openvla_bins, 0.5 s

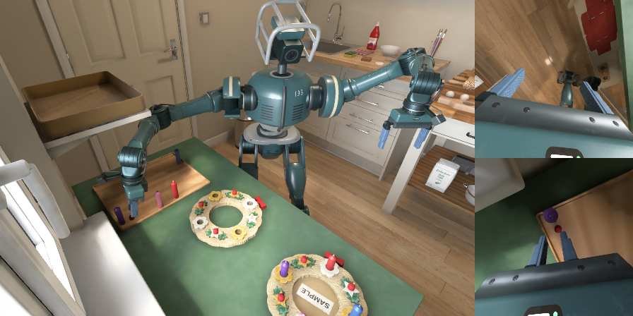R -354 176 884, -18 86 48, -53 -50 69, 26. L 539 -45 866, 1 82 58, -100 1 0, 110. Base. Camera 705, -1 -82 -58

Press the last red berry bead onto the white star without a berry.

118 132 135 127 128 128 60 128 128 128 128 128 128 255 128 128 128
